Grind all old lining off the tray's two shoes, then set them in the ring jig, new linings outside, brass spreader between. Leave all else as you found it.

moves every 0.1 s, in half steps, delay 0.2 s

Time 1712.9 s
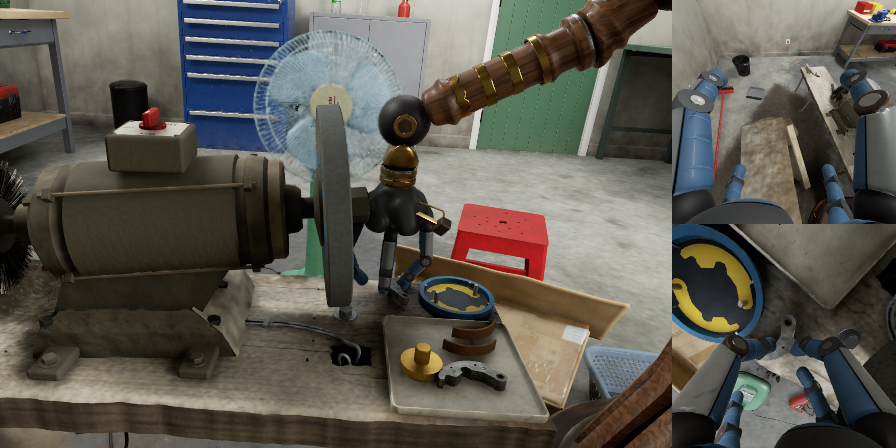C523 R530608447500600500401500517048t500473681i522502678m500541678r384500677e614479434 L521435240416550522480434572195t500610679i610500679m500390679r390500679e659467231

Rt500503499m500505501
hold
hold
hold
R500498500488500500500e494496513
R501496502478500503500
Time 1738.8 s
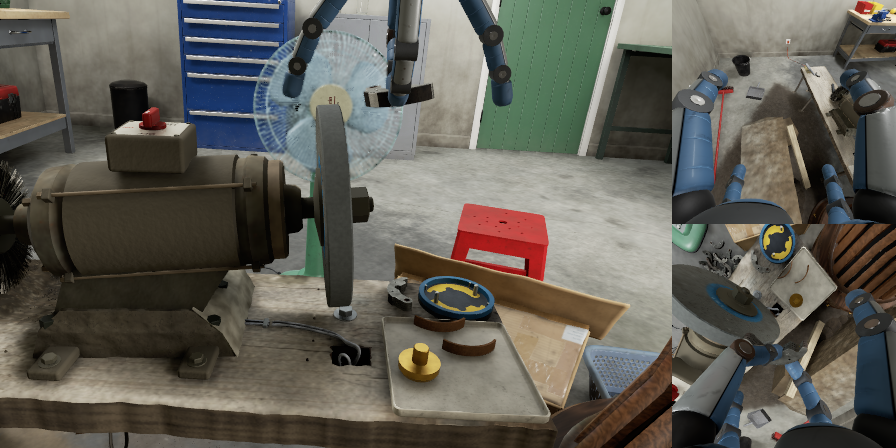C523 R511518395508599507484508402010t500486677i616500677m500516677r385500677e574459467 L521435240416550522479434572195t500610679i610500679m500390679r390500679e659467231

R402504558496490486500e433440532
R406506562492480488500
R408508561491478489500
R410510559491478489500e460474500
R411510558491480489500e458476494
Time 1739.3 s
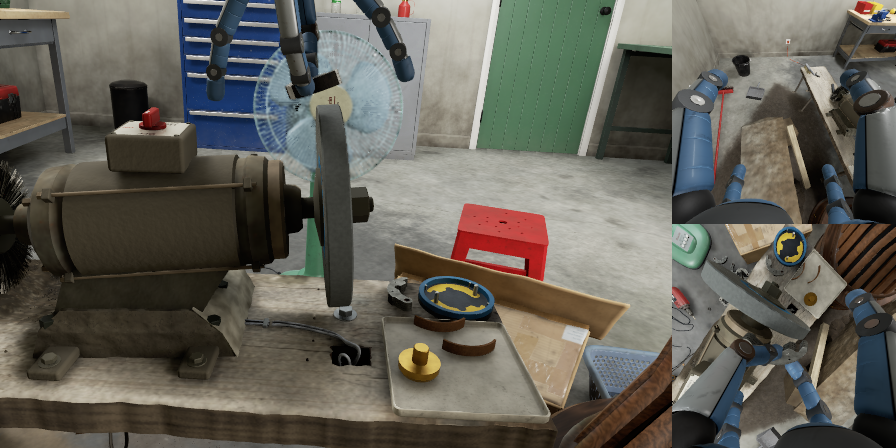C523 R488519409520598504494505400010t500486677i616500677m500516677r385500677e552445472 L521435240416550522480434572195t500610679i610500679m500390679r390500679e659467231

R434520546494484492500
R455530530498490497500
R478534510500494500500
R488528496
R486518486501500502500
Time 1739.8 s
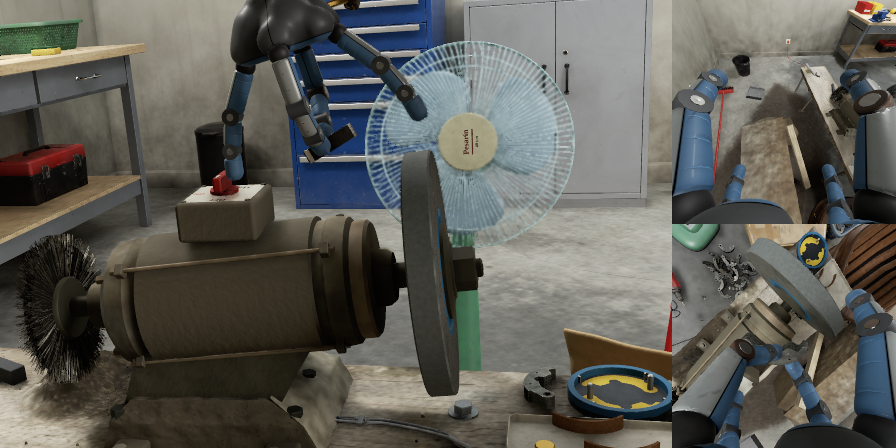C515 R493540486527596495484500401010t500486677i616500677m500516677r385500677e572455518 L499449301423550540497434575195t500610679i610500679m500390679r390500679e632482260

R474506489
R470502494
R468500502
R468502508
R469502515
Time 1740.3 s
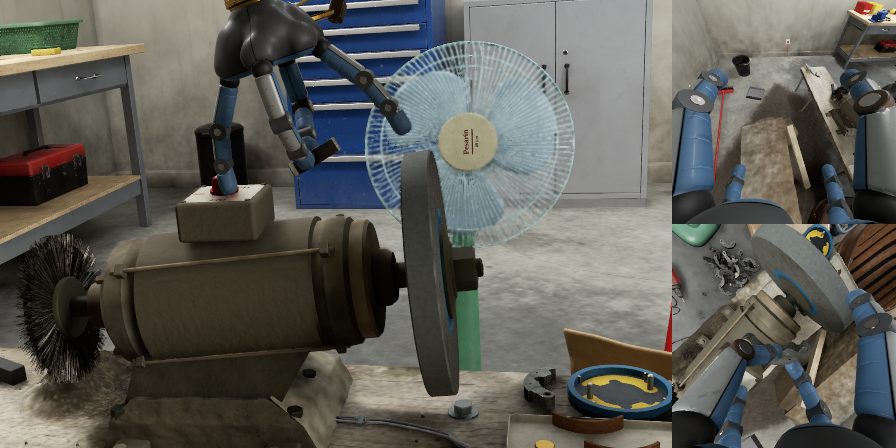C515 R488542485526596496483500401010t500486677i616500677m500516677r397499682e566455515 L500449301423550540497434575195t500610679i610500679m500390679r390500679e632482260

R479498516
R488488516
R495472511
R499462513
R511474532
